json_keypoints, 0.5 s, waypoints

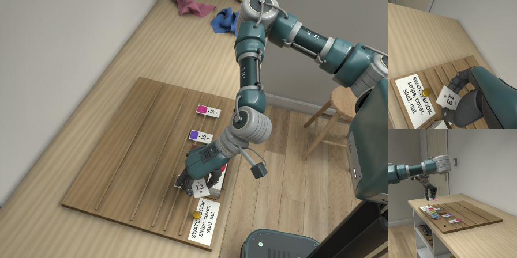R 447 82 107, 1 0 -100, 89 45 1, 35, tips 15 22 124, 24 72 125, 6 72 125, -10 42 56, -22 41 51. Base. Camera 442 506 815, 6 -65 -75, -98 -17 7
{"arm": {"points": [446.1, 81.5, 226.8, 422.3, 69.7, 106.6, 471.3, 94.5, 107.1], "thumb": [15.3, 21.8, 124.0], "index": [23.5, 72.0, 125.1], "middle": [6.0, 71.6, 125.4], "ring": [-10.1, 42.2, 56.0], "little": [-21.7, 41.5, 51.0]}, "base": [0.0, 0.0, 0.000]}

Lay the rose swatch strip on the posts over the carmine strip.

{"arm": {"points": [410.7, 27.9, 220.6, 390.5, 28.3, 100.6, 430.3, 24.9, 100.6], "thumb": [16.2, 38.2, 120.2], "index": [22.7, 63.6, 123.5], "middle": [6.3, 62.1, 122.2], "ring": [-10.3, 42.3, 55.9], "little": [-21.2, 41.0, 51.7]}, "base": [0.0, 0.1, 0.000]}
